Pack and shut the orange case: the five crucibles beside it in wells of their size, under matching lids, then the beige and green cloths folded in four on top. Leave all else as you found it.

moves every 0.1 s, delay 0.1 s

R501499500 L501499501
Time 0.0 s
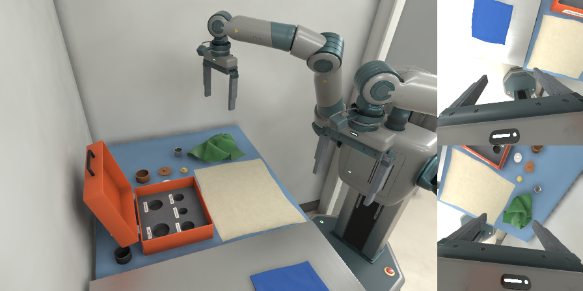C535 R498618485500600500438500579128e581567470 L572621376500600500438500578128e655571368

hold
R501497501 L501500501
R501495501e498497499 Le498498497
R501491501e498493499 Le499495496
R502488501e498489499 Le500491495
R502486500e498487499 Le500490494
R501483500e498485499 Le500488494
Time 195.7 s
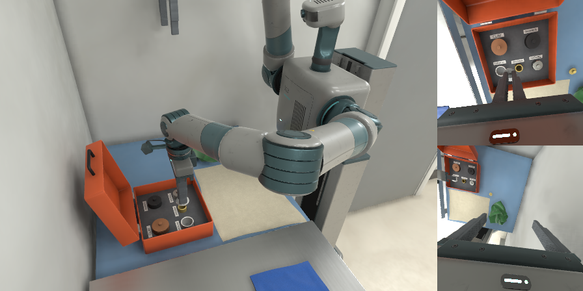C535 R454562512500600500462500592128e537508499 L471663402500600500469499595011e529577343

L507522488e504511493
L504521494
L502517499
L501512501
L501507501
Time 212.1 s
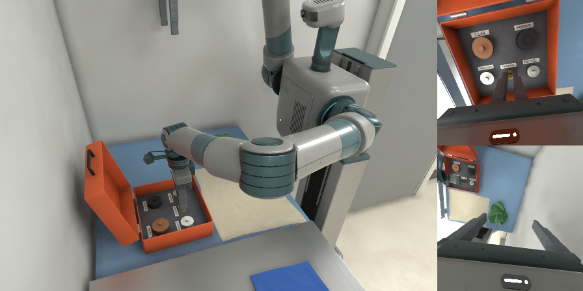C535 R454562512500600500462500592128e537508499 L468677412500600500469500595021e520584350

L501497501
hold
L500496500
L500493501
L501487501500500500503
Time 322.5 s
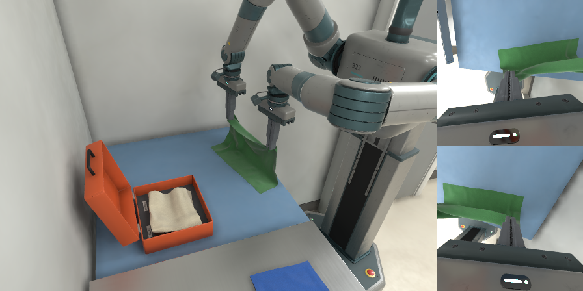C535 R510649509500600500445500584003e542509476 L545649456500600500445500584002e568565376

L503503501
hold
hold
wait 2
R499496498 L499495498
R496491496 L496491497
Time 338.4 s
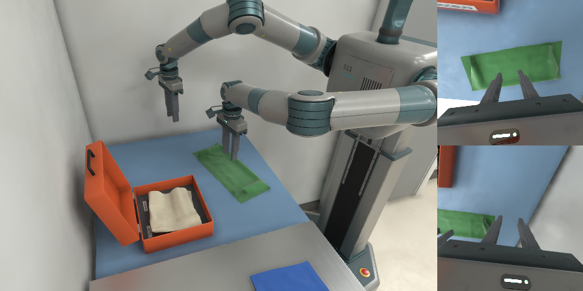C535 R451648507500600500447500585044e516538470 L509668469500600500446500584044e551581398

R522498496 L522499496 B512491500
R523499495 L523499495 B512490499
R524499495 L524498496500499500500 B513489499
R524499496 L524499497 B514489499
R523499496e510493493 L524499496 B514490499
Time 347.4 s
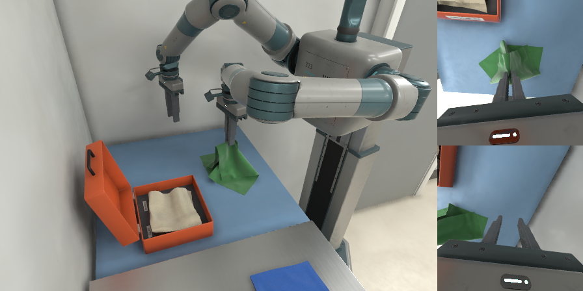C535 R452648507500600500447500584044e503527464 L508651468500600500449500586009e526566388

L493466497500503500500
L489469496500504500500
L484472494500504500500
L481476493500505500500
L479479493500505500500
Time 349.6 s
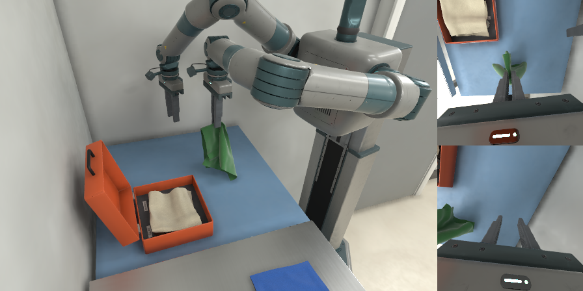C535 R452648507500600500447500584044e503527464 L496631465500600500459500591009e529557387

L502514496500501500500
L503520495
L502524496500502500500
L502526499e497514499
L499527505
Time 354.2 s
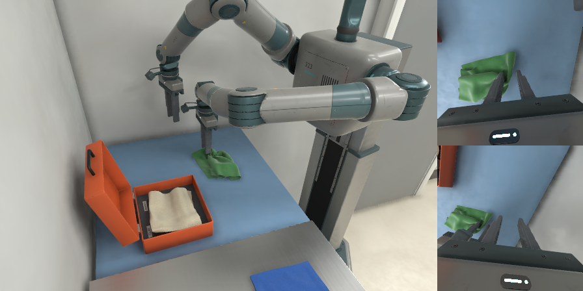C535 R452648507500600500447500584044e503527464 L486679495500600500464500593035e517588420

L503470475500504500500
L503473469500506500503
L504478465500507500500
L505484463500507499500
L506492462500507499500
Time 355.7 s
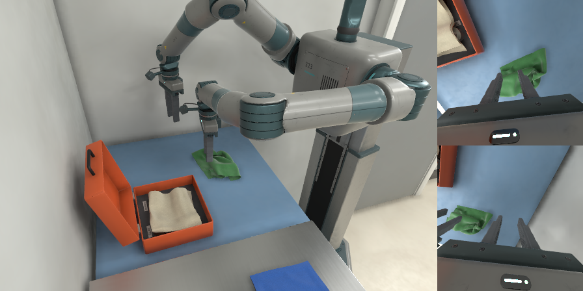C535 R452648507500600500447500585044e503527464 L489668467500600500482500598044e523580392

L502502499500499500500
L503507498499497500505
L504514497498493500500
L505520496497490499503
L506525495497487499500
L506528495497485499503e498514506
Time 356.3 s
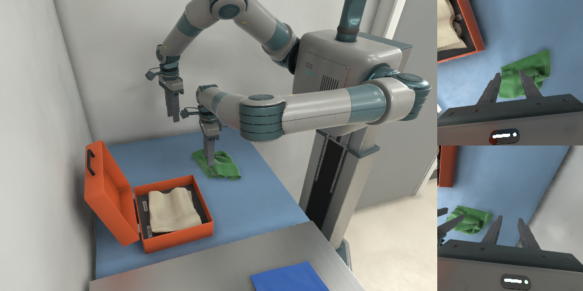C535 R452648507500600500447500584044e503527464 L489672466501600498475502597052e523582393

L506528495497486499500
L505526495497487500500
L505522496498491500500
L504517497499494500500
L502513498
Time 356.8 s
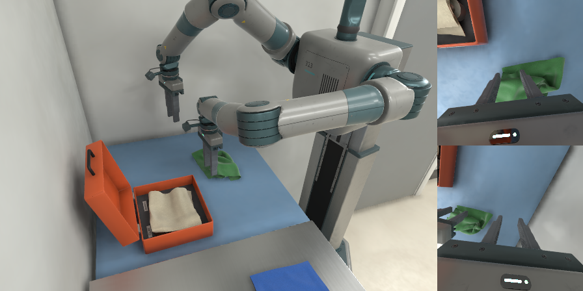C535 R452648507500600500446500584044e503527464 L491683464502600495459506591055e522587395

L502510499
L501507500
L501505500
hold
hold
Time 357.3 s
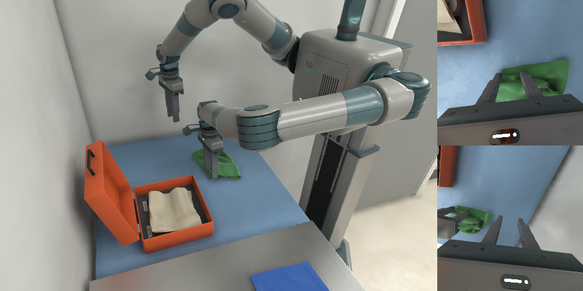C535 R452648507500600500447500584044e503527464 L491686464503600495457506590055e522590395

hold
L501501500500500500496
L501501501500500500490
L500500502
L500500502499500500497
L500500503
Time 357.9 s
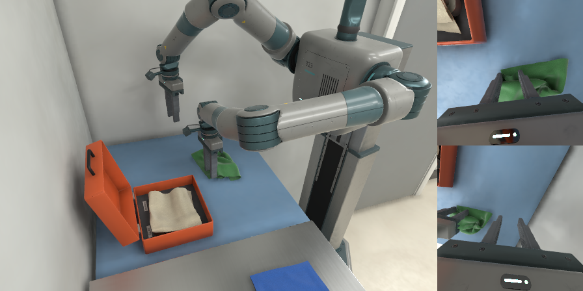C535 R452648507500600500447500584044e503527464 L491686465502600495457505590044e522590395

L500500503499500500497
L500501503500500500500
L500501503500500500496
hold
L501500503500500500496
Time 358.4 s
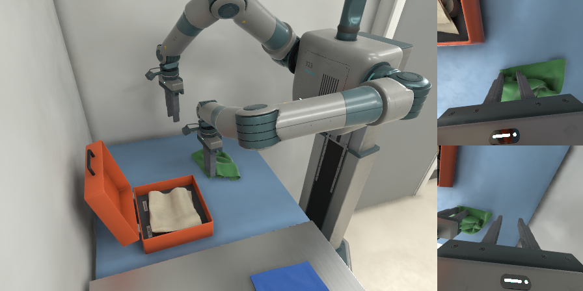C535 R452648507500600500447500584044e503527464 L490686466502600495457506590034e522590396

L500500503
L500500503500500500496
L500501503
L500501503500500500497
L500501503
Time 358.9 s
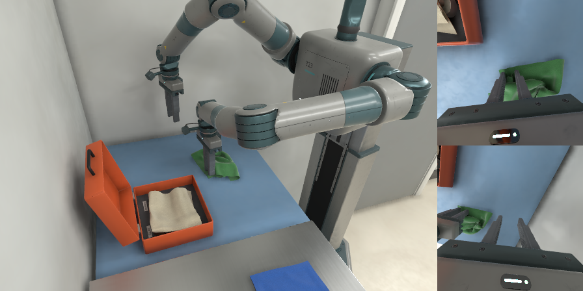C535 R452648507500600500447500584044e503527464 L490686467502600495457506590026e521591397

L500501503500500500495
L500501503
L500500503500500500497
L500501503
L500501503500500500493
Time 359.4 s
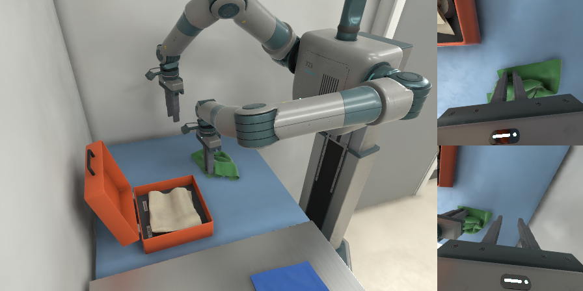C535 R452648507500600500447500584044e503527464 L489687468502600495457506590015e521591399

L500501505500500500493
L499501506
L499501506
hold
hold
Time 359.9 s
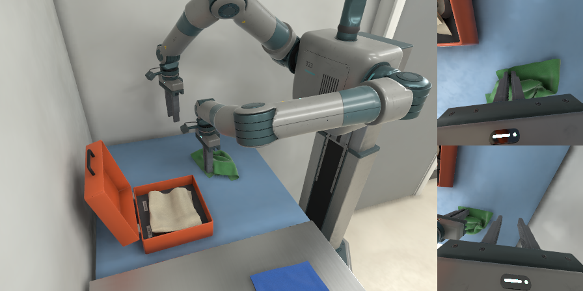C535 R452648507500600500447500584044e503527464 L489687469503600495457506590008e521591400

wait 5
L501499501
L501497501501500501500
L500494501502500501500
L498490502503500502500
L497485502505500502500
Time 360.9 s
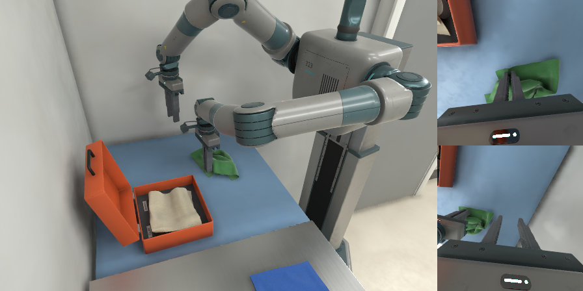C535 R452648507500600500447500584044e503527464 L488686470502600495457505590008e521591400

L497480503506500503495
L497474504509500504500
L497468505511500506500
L496462507514500507500
L496458508515500507500
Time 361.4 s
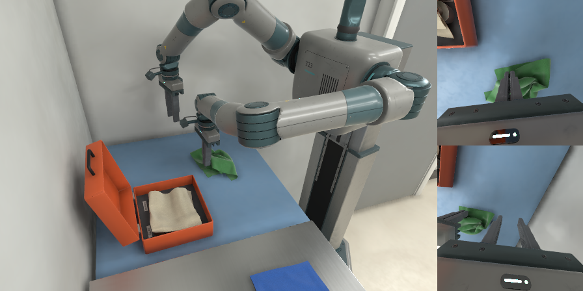C535 R452648507500600500447500584044e503527464 L487679472498600504457495590003e522588395

L496456509516500508500
L496454510517500508500
L496454510517500508500
L497454511517501508500
L497454513517501508500
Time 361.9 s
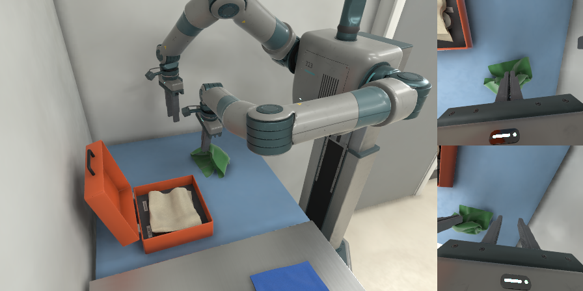C535 R452648507500600500447500584044e503527464 L485662475488596525459473587003e527584382

L497454514517500508500
L497454515517500508500
L498454514517500508500e512501478
L498454514517500508500
L498453513516500508500
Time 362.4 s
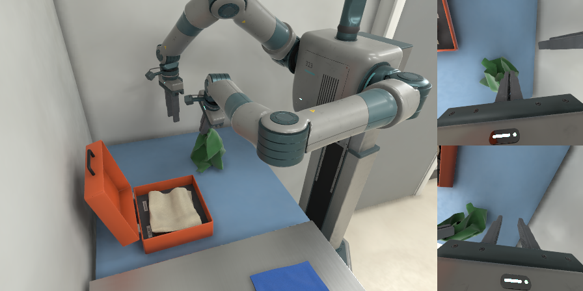C535 R452648507500600500447500584044e503527464 L483645480479587545463450578003e532583373

L498453513516500508500
L499454512516500508500
L499455512516500507500
L499456511515500507500
L500457511514500507500
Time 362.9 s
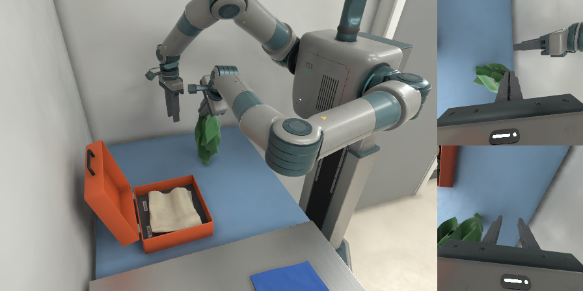C535 R452648507500600500447500584044e503527464 L482628485471573562469432566003e536584366

L500460510513500507500
L501467508511500506500
L501475506509501504500
L501485504
hold
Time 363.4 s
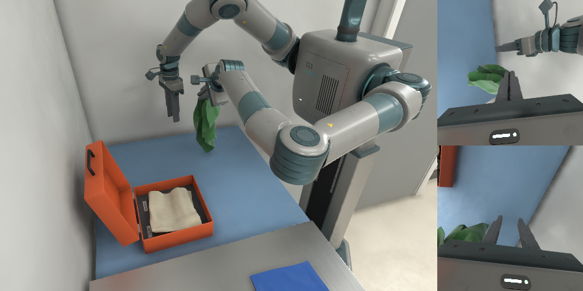C535 R452648507500600500447500584044e503527464 L481614488465560572475420554003e538586363

hold
hold
hold
hold
hold
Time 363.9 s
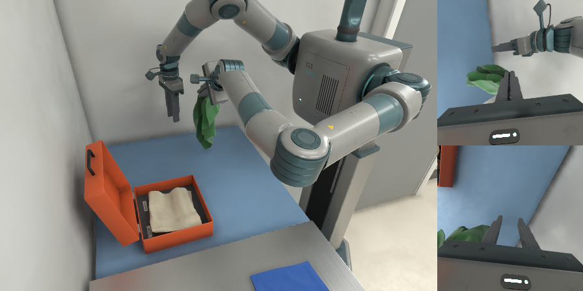C535 R452648507500600500447500584044e503527464 L481612489466558574476418552003e538587363

hold
hold
hold
hold
hold
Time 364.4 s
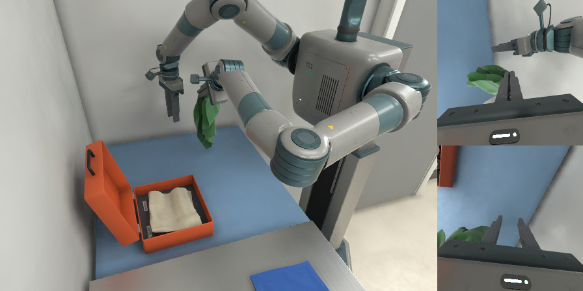C535 R452648507500600500447500584044e503527464 L481612489466558574475418552003e538587363

hold
hold
hold
hold
hold
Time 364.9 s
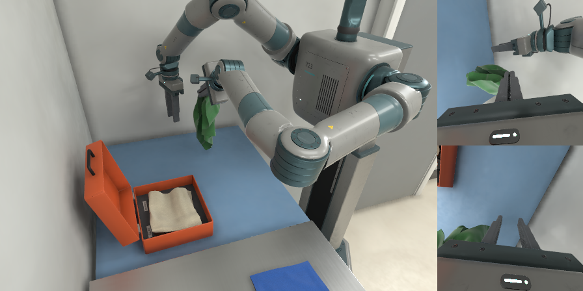C535 R452648507500600500447500584044e503527464 L481612489466558574475418552003e538587363

hold
hold
hold
hold
hold
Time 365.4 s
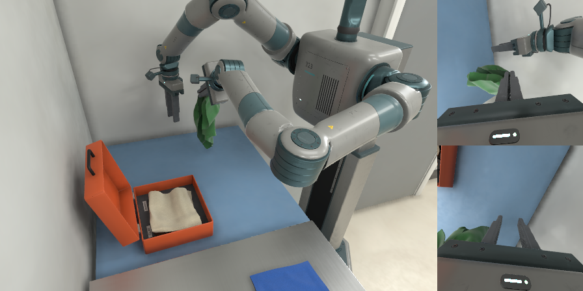C535 R452648507500600500447500584044e503527464 L481612489466558574475418552003e538587363

hold
hold
hold
hold
hold
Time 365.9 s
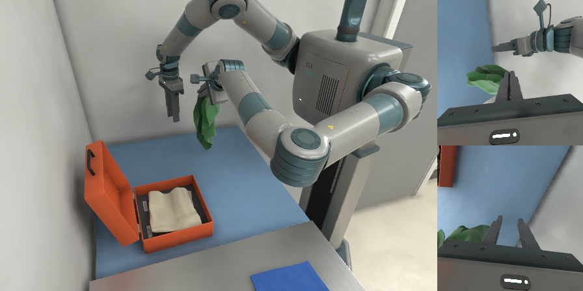C535 R452648507500600500447500584044e503527464 L481612489466558574475418552003e538587363

L503501498500499500500
L504504494
L507508489498498500500e507500491
L509513483497498499500e511500486
L511516478496497498500
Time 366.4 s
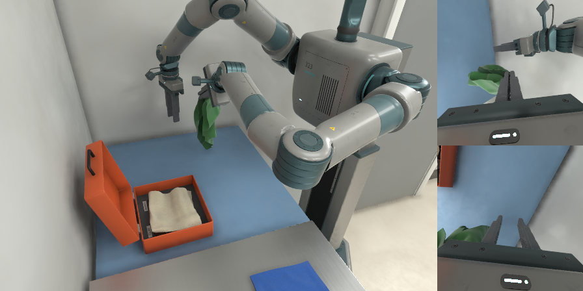C535 R452648507500600500447500585044e503527464 L482614487465558573475419552003e539587362

L513519475496497497500
L515522473495497497500
L517523472494496497500
L518523471493496496500
L520523471493496496500
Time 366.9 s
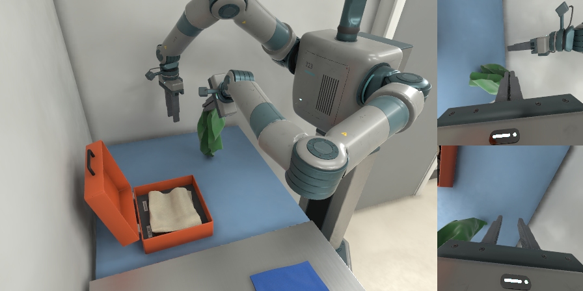C535 R452648507500600500447500584044e503527464 L487621477464564568470423556003e545588355

L520524470493495496500
L521526471492495495500
L521528472492495494500
L522530473491494494500
L523531475491494494500e511498490
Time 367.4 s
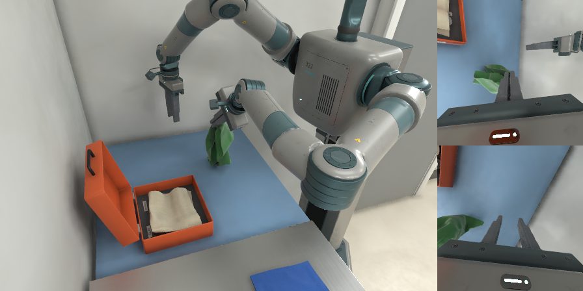C535 R452648507500600500447500584044e503527464 L494631465464572559461431561003e551588349

L523531475490494493500e508497493
L523532475490494493500e508498493
L523532476490494493500
L523532477490494492500
L524533478489494492500
